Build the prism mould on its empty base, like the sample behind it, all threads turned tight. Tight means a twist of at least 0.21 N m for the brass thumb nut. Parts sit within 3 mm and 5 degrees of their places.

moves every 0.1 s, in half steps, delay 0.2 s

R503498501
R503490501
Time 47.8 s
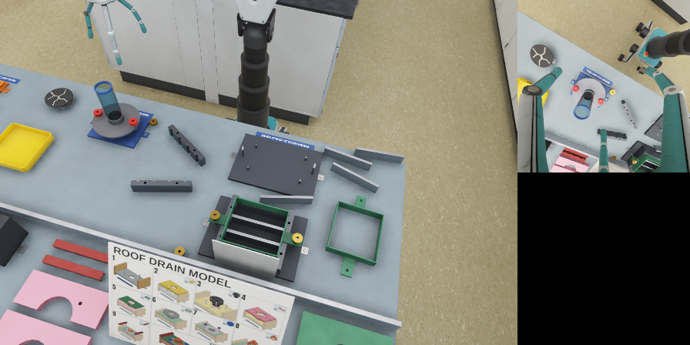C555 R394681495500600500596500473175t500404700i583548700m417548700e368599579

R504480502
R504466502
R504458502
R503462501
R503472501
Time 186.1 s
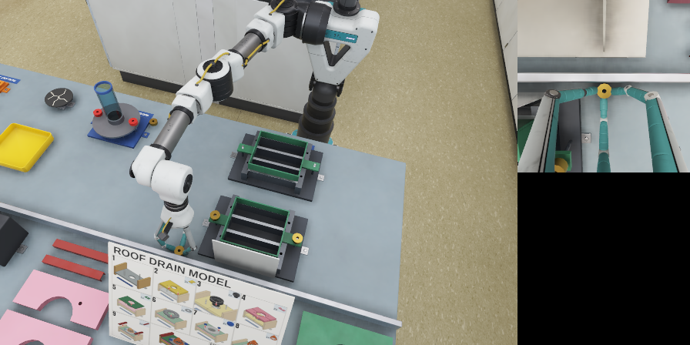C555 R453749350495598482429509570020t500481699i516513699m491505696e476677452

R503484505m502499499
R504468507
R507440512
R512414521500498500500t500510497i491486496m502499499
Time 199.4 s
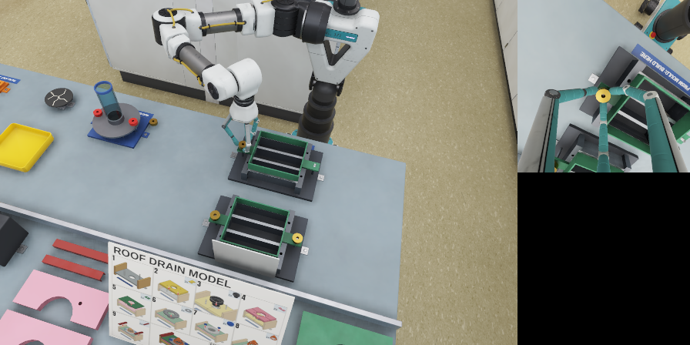C555 R496733437500600500600500493027t500480699i516511699m482509699e437671502

R503494501500362500500t500498500e497500507
R501496502501362502500t500499500
R503498501501362502500
R503498501500362500500
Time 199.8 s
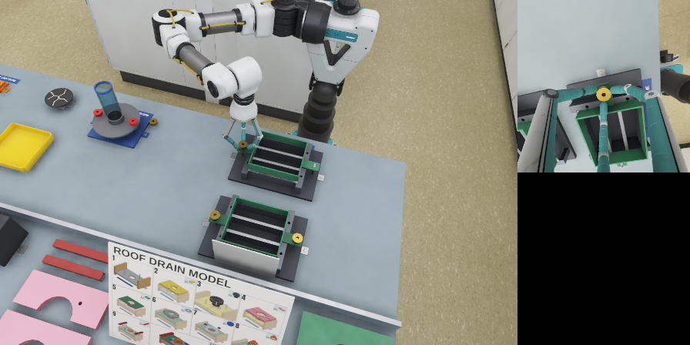C555 R496733437500600500579500561031t500477699i518511699m481511699e437672502

R504498502500362500500t500499500i502501500m499501500
R502498503500362500500t500498500i503501500m498501500
R504496502498362501500e499502505
R503496501500362500500i502501500
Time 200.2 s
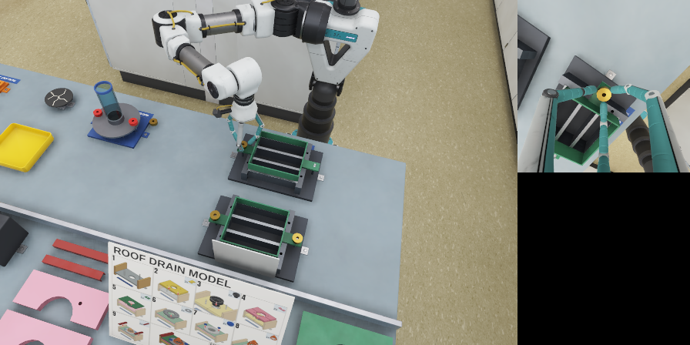C555 R496733437500600500507500600033t500477699i519512699m480511699e437672502

R503498501500362500500
R503498501500362500500t500499501
R501498502500362500500e499500505
R501498502500362500500m499501500
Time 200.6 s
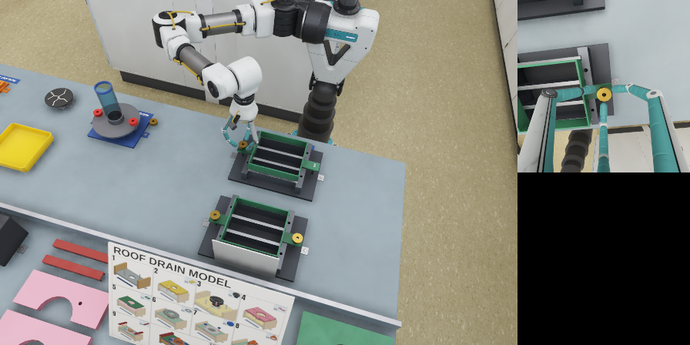C555 R496733437500600500430500572037t500475699i521513699m479512699e437673502

R503496501500362500500
R504498502500362500500
R503498501498362501500
R503498501498362501500e499500505
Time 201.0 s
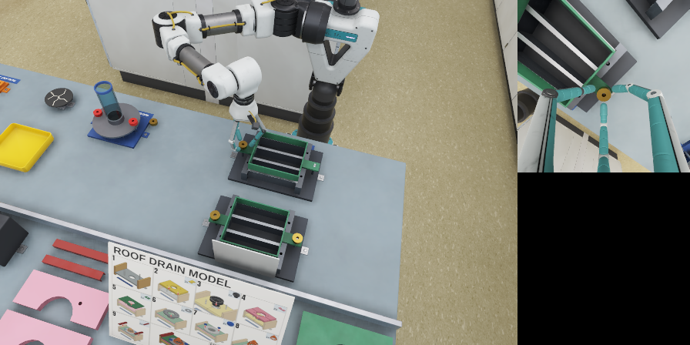C555 R496733437500600500401500485038t500474700i521513699m478513699e437673501

R503498501500362500500
R504498502501362502500t500502500i499499501m502499501
R503498501500362500500t500504499i497498499m504498499
R501500502500362500500t500509497i490494497m511494497
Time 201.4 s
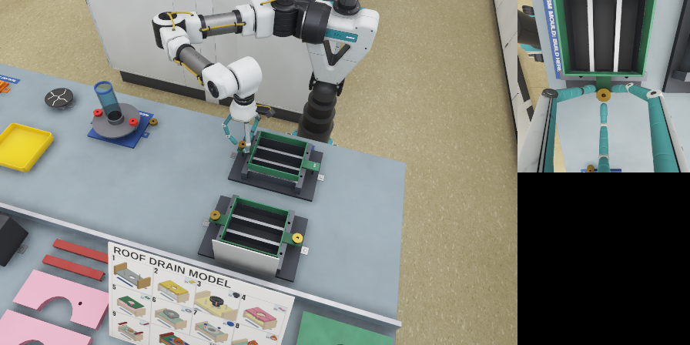C555 R496733437500600500446500416038t500475700i521513699m478513699e437674501

R501502502500364500500t500504500i497498500m503498500e499504505
R503504501500378500500t500502501i498499501m502499501
R503502501500458500500t500501500i498498500m503499500
R503500501500550500500t500509496i488493495m513493495
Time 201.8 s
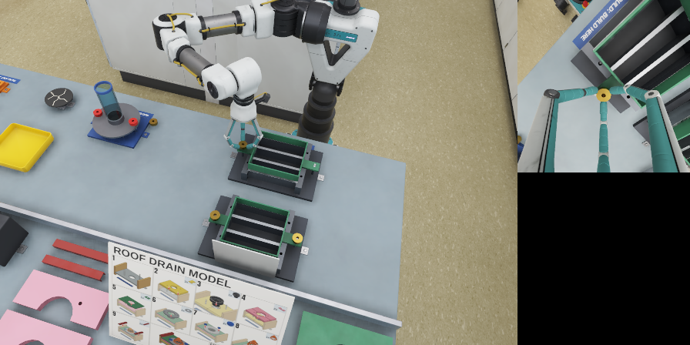C555 R496733437500600500516500401027t500480699i517510699m483510699e437675501

R504498502500618500500t500514495i482489493m520489492
R504498502500640500500t500511497i486493495m514492495e499496505
R504498502500646500500
R504496502500646500500t500511496i484492494m516491494
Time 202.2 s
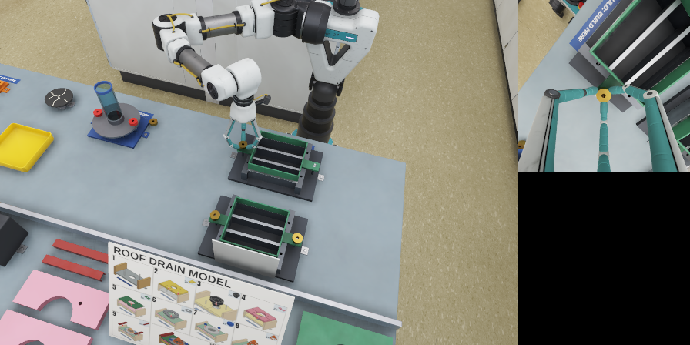C555 R496734437500600500488500401023t500481698i515509698m484509698e437675502

R504498502500648500500t500509497i487493495m514492495
R503498501500646500500e499496505
R503498501500646500500
R503496501500646500500
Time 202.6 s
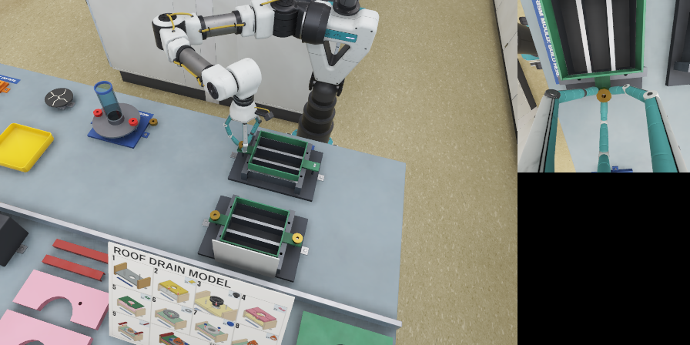C555 R496734437500600500415500447024t500482698i516509698m485510698e437675502

R503498501500648500500
R503498501500648500500e499496505
R503498501500648500500
R503496501500646500500
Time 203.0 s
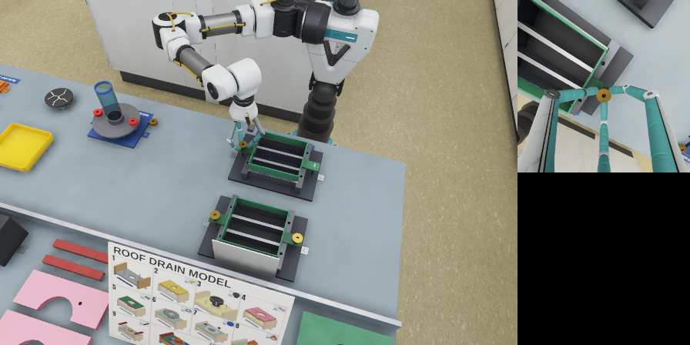C555 R496734437500600500406500533024t500482698i516509698m485510698e437674502

R503498501500646500500
R503498501500646500500i486494496m513491495e499496505
R503498501500648500500
R503496501500648500500
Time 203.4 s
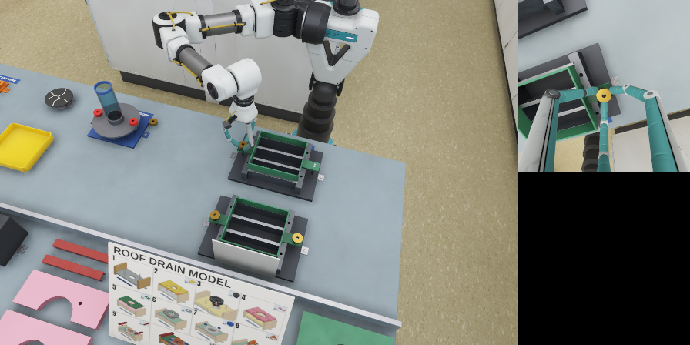C555 R496734437500600500467500594024t500482698i516509698m485510698e437673502

R504498502500646500500
R504498502500646500500e499498505
R504498502500646500500
R503498501500646500500
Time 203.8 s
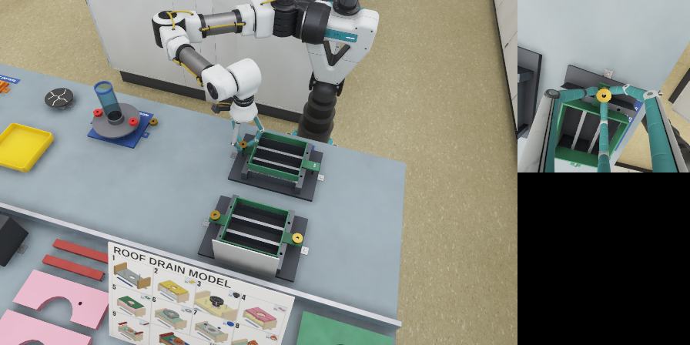C555 R496734437500600500553500585024t500481698i516509698m485509698e437673502

R503498501500646500500e499496505
R503498501500648500500
R504498502500648500500
R504498502500638500500
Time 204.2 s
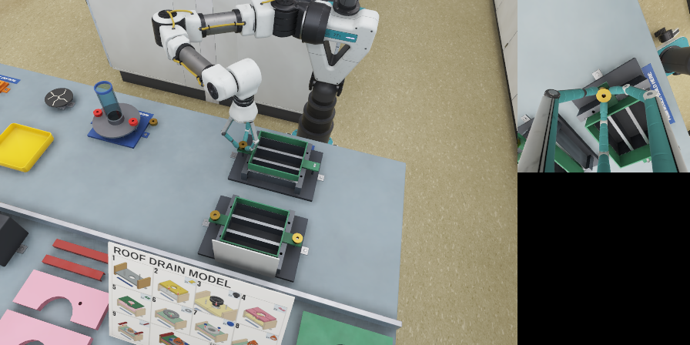C555 R496734437500600500599500512024t500481698i516509698m485509698e437672502

R504498502500596500500
R504498502500550500500
Rt500510497i487495496m515492494
Rt500511497i486494496m516492494
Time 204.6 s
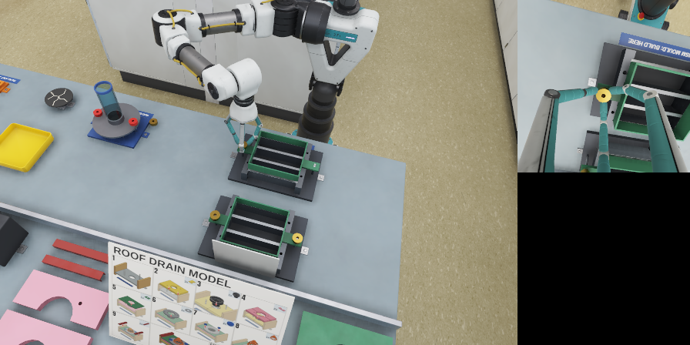C555 R496734437500600500581500442024t500481698i515509698m484509698e437672502

Rt500513496i484492494m519490492
Rt500510497i487494495m515492494
R503496501500498500500t500503499i496498499m505497498
R503496501500488500500t500499500i501500500m499500500
R503494501500448500500t500498500i501501500m499501500e499496505
R504494502501404502500t500498500i502501500m499501500
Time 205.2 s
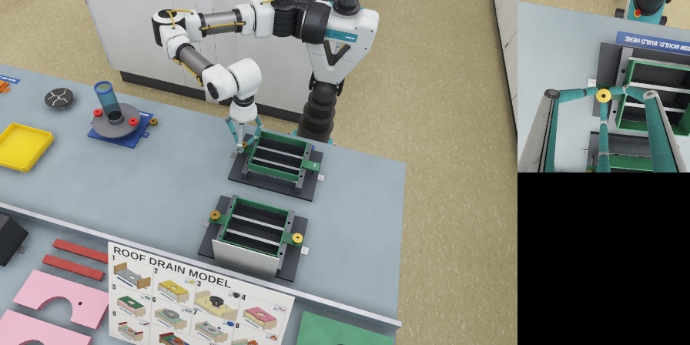C555 R496734437500600500579500439024t500481698i515509698m484509698e437672502

R504492502501372502500t500498500i502501500m499502500
R503492501500358500500t500499500m499501500
R501494502500354500500i503501500m498501500e499500505
R501496502500354500500t500500501m498501500
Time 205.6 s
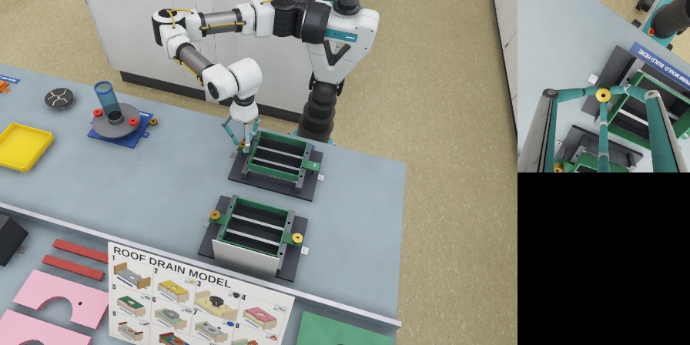C555 R496733437500600500598500482029t500478698i518511699m482510698e437671502

R504496502498354501500t500498501i502501501m498501501
R503496501498354501500i502501501m498501501
R503498501500354500500t500498501
R503498501500354500500m499501500e497506507
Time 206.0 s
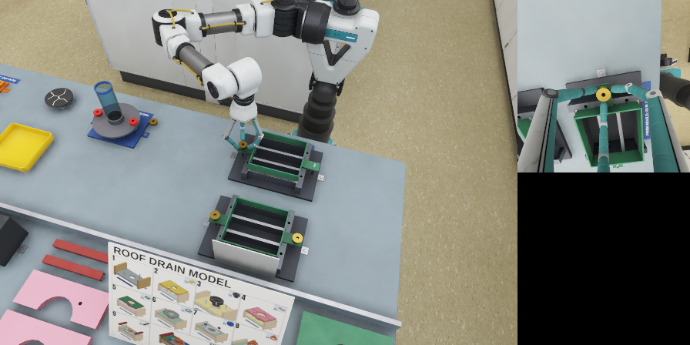C555 R496733437500600500576500565033t500477699i520512699m480511699e437672502

R503498501500354500500t500499500
R503498501498354501500
R502498503498354501500e500500504
R501498502500352500500
